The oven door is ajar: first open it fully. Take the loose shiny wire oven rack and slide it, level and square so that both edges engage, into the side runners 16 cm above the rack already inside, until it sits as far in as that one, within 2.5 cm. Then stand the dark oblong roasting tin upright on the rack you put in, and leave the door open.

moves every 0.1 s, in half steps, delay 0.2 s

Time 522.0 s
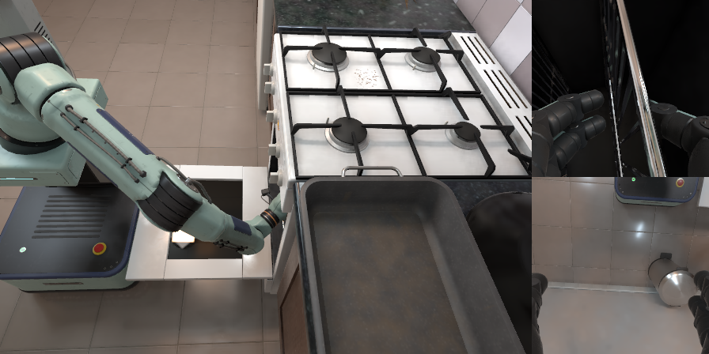C556 R282590269500600500600500504153t500408677i515590678m485590678e246510349 L546706389572486568490401490036t500530676i515472678m485471678e457636325

R500500500 L400498479
L401498477500500502500
L409496475500502506500
L421492470500504510500
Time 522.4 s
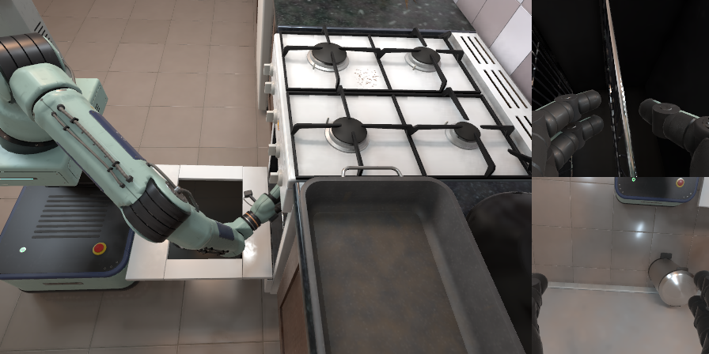C556 R282590269500600500600500504153t500408677i515590678m485590678e246510349 L531705386572487568490401491040t500532676i515470678m485470678e453632318

L434490465499506514500
L450488461500510518500e481446469
L464486456498512524500e488432474
L475484453497514528500
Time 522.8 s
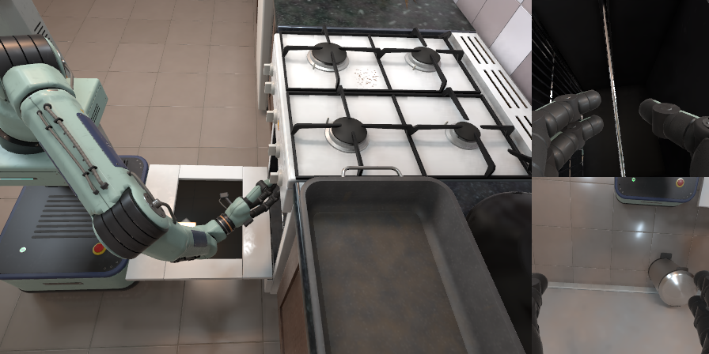C556 R282590269500600500600500504153t500408677i515590678m485590678e246510349 L514704379576493565497400492040t500532676i515470678m485469678e445626308

L480482450496516532500
L481482452496518532500
L483482451496518532500
L483484451498516533500
